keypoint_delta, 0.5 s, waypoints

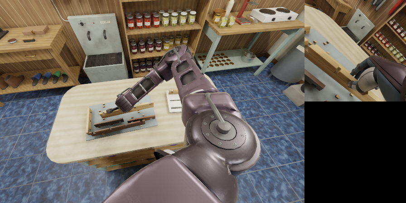R -145 572 362, 0 100 0, -23 0 97, 7, tips 13 28 105, 20 48 106, 5 48 105, -8 35 47, -17 33 45. Base. Head -44 55. Camera 679, 0 82 58, 100 0 0

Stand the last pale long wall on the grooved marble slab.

R657473523498499506504499493t502517494i498491496m500492497r500499500l501500500 B500500500 E500500
